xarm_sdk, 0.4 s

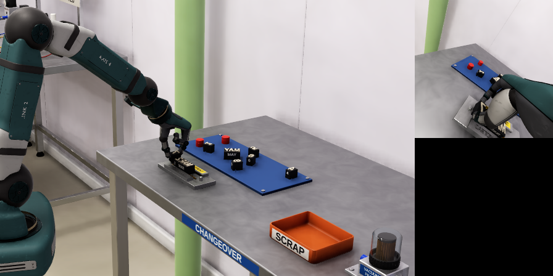R 488 276 53, -2 14 -99, 94 34 3, 12, tips 16 28 124, 16 66 125, 6 44 63. Camera 161 -1451 736, 22 91 -34, 97 -23 2
arm.set_servo_cartesian([487.8, 276.4, 53.3, 178.5, -8.1, 110.3])
arm.set_gripper_position(106)
arm.move_thumb(15.6, 28.3, 124.1)
arm.move_index(15.7, 66.0, 125.4)
arm.move_middle(6.4, 44.5, 62.9)

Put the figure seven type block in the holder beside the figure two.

arm.set_servo_cartesian([487.8, 275.1, 44.6, 178.5, -8.2, 110.4])
arm.set_gripper_position(0)
arm.move_thumb(16.6, 40.8, 121.0)
arm.move_index(17.2, 54.1, 122.1)
arm.move_middle(6.4, 44.2, 63.3)
